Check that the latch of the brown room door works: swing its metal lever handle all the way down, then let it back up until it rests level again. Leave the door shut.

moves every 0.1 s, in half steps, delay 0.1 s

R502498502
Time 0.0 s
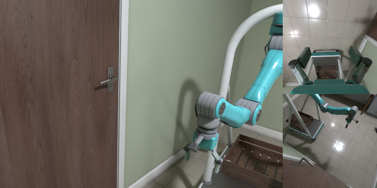C519 R560623417500600500419500559096

R498496504500502502500
R493492511500506504500
R480486524499514506500
R466480540499522510500
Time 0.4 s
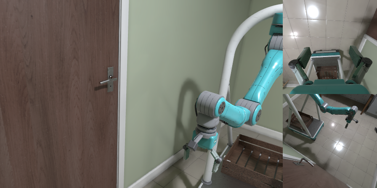C519 R558622419497600500423498563096

R453472557497528512500
R444464568497530514500
R437458574496530517500
R435456577496532517500
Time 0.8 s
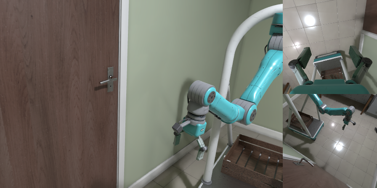C519 R546615433487599499439493579096

R433454579495532515500
R435454579493530515500
R435452579494530517500
R437452576494530517460
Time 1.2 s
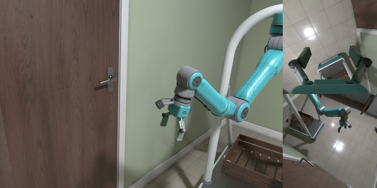C519 R532605450475597499460491591096

R435452577491530515460
R435452577489530515460
R435452577489530513500
R437454576489530509460
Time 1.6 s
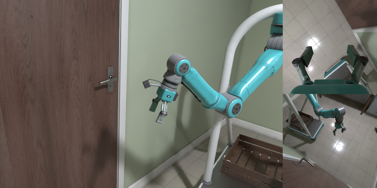C519 R517595467465594499483495598071

R437454578488530505460
R437456578490530503460
R435456579490528503460
R435458579488528503460
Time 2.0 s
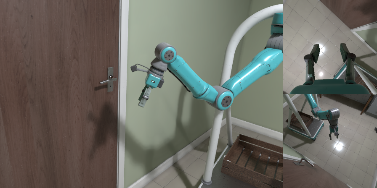C519 R503586484463593499505503600044

R435458579488530501460
R435460579488530501475
R434464581488528503500
R434466581488528503500
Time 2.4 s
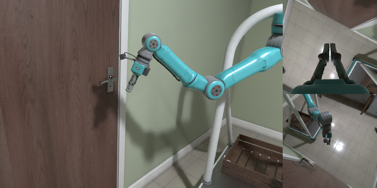C519 R488579501462592499527512596000

R434470581488528503500
R434472581486528503500
R431478579486528503500
R431480579488530503500
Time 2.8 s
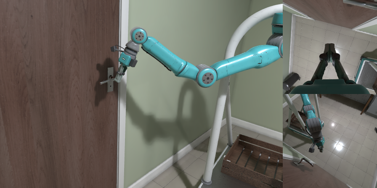C519 R472573519460592498547522586000

R441486570488528503500
R450490559488526503500
R464494542490522503500
R480494524494514503500
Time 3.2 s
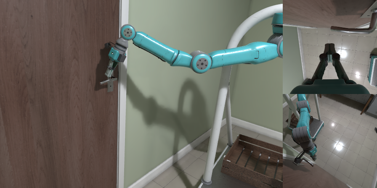C519 R460572532459591499562529573000

R493496511498506502500
hold
R502498500
R502498498500500500500
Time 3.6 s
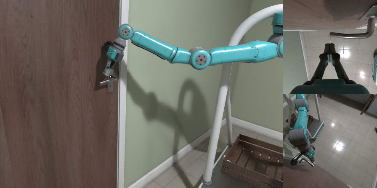C519 R459572533459591499564530571000

hold
R504496500
R500500504
R495506509
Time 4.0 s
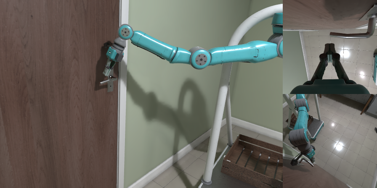C519 R459572534459591499564530571000

R491512513
R487518515
R489522515
R493524513
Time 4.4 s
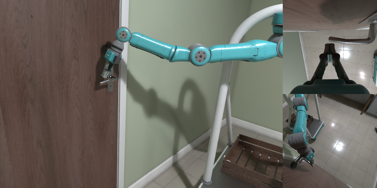C519 R456577536459591499564529571000

R495520509
R498518504
R502518502
R504522500
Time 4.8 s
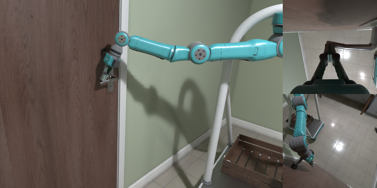C519 R455581537459591499564530571000

R504532502
R504546504
R507554507
R509556511
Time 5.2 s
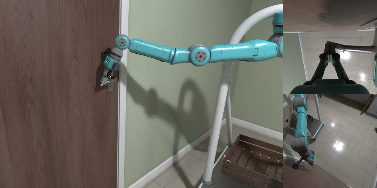C519 R455586538458591499563530571000

R512558515
R514556519
R516554521
R518550522
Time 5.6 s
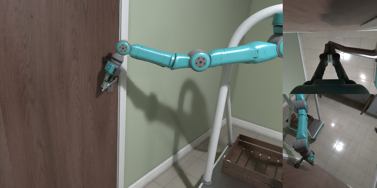C519 R456593539457590498563531571000

R518546524
R520542524
R518538522
R518534522
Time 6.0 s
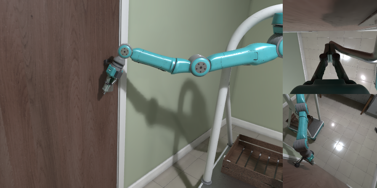C519 R457596541457590498562532571000

R516530521
R514528519501504494500
hold
hold
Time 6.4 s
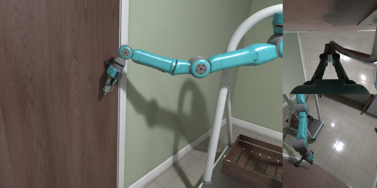C519 R458597541456590497562532571000

R512522515
R507516511
R503508506
R498500502
R498494500
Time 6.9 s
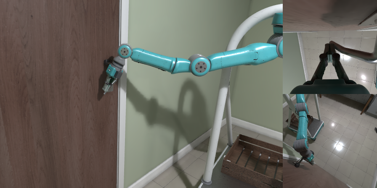C519 R457595540457590498563532571000

R496488498
R498484498
R498482498
R500484500
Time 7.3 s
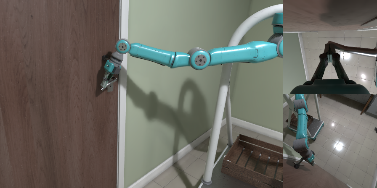C519 R455588538458591499564531571000

R500484502
R502486502
R502490504
R502492504
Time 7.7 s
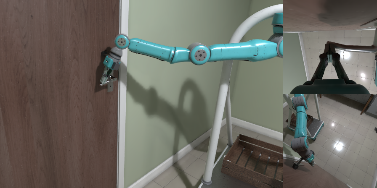C519 R454583537459591499564530570000

R502494504
R502498504
R504498504
R504492504
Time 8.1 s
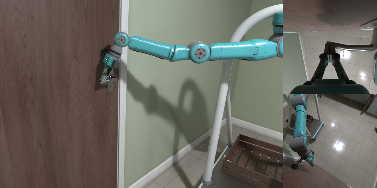C519 R454581537459591499564530571000

R504488504500500500540
R506478503500500500540
R512466499500500500540
R527458493500500500540
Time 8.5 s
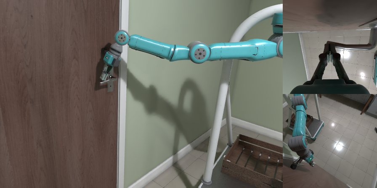C519 R455577538459591499564530570014

R545456488500500500540
R567464481500500500540
R582472478500500500540
R588484477500500500529
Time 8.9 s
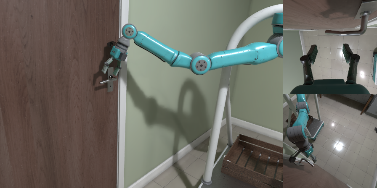C519 R468570534458591499564530570086

R586490478
R572496481
R553496487
R529498493
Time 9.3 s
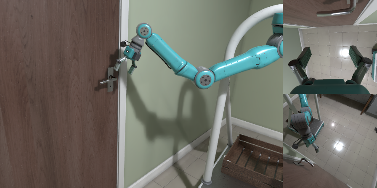C519 R483569530458591499564531570096

hold
hold
hold
hold
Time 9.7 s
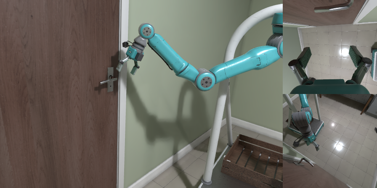C519 R484569529459591499564530570096

hold
R504494502
R504492502
hold
R504496502
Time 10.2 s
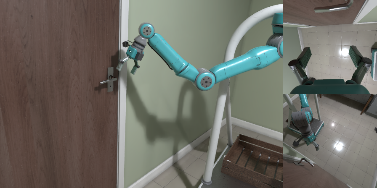C519 R484569530459591499564530570096

hold
hold
hold
hold
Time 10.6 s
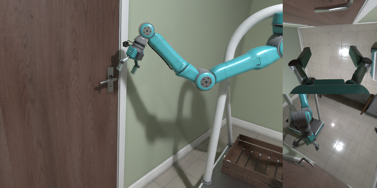C519 R484569530459591499564530570096

hold
hold
hold
hold
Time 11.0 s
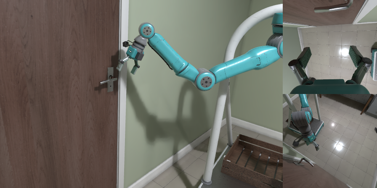C519 R484569530459591499564530570096

done
